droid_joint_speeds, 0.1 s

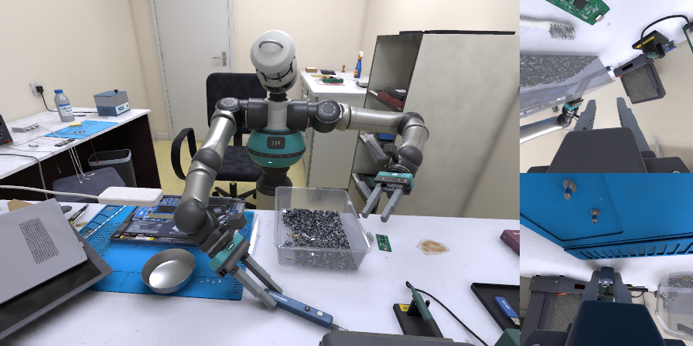R joints 70 8 -35 33 84 -67 117, 642 6 16, 32 76 -56, -92 39 1, 20. L joints 46 87 -51 116 -65 16 -47, 480 236 111, 76 -57 -31, 64 71 28, 33. Torso joints 24. Camera 992 -1 472, -89 -6 -46, -7 100 1

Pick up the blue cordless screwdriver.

[0.00, 0.00, 0.00, 0.00, 0.00, 0.00, 0.00, 0.98, 0.00, 0.00, 0.00, 0.00, 0.00, 0.00, 0.00, 0.59, 0.000]
